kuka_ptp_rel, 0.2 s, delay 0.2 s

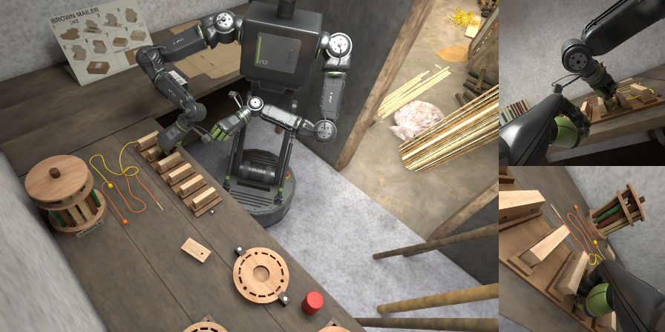R joints 58 56 -80 113 30 -98 87, 440 -337 33, -17 -24 -95, 81 -58 0, 0, tips 15 36 124, 17 51 126, 6 44 72, -10 40 65, -21 39 59. L joints 46 8 -96 111 152 70 -85, 364 -183 77, 41 -49 -77, -76 28 -58, 0, tips 16 -41 124, 24 -50 125, 6 -50 125, -10 -41 60, -22 -40 55. Torso joints 456. Base. Camera 1202 59 1001, -63 -6 -77, -20 97 9

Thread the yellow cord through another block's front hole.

R: PTP_REL {A1 -1.25, A2 2.90, A3 1.26, A4 2.07, A5 -0.33, A6 4.15, A7 2.05}
R: GRIP(0.4)
